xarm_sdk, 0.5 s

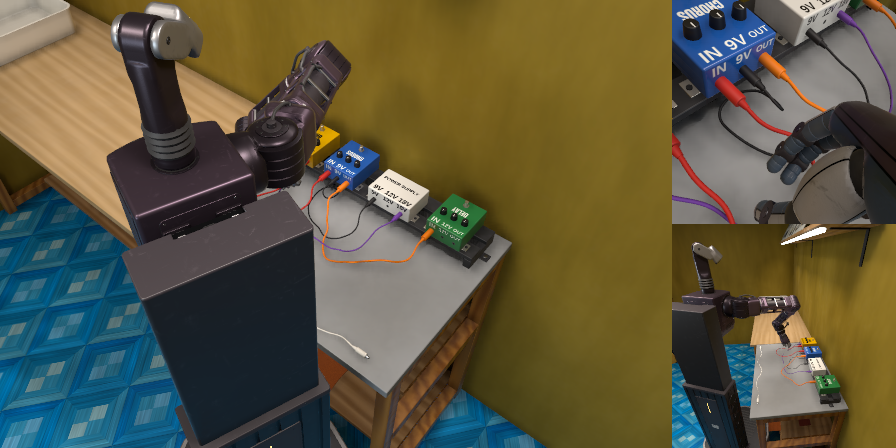R 416 -329 101, 42 -9 -90, -74 -61 -28, 20, tips 13 23 105, 20 56 105, 5 56 105, -8 34 54, -18 33 50. Base. Camera -618 124 1136, 59 -34 -73, -50 -87 0
arm.set_servo_cartesian([416.5, -329.2, 101.5, -162.6, -19.0, -56.4])
arm.set_gripper_position(212)
arm.move_thumb(12.6, 23.0, 104.6)
arm.move_index(20.1, 55.8, 105.1)
arm.move_middle(5.4, 55.7, 105.0)
arm.move_ring(-8.3, 34.4, 54.3)
arm.move_little(-18.0, 32.5, 49.7)
base.move(0.0, 0.0, 0.0)

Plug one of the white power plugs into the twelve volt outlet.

arm.set_servo_cartesian([415.1, -330.2, 100.4, -162.7, -18.8, -56.5])
arm.set_gripper_position(327)
arm.move_thumb(12.6, 8.1, 106.0)
arm.move_index(18.1, 73.0, 107.2)
arm.move_middle(4.4, 42.6, 92.0)
arm.move_ring(-8.3, 33.4, 55.4)
arm.move_little(-17.5, 32.7, 49.1)
base.move(0.0, -0.1, 0.0)
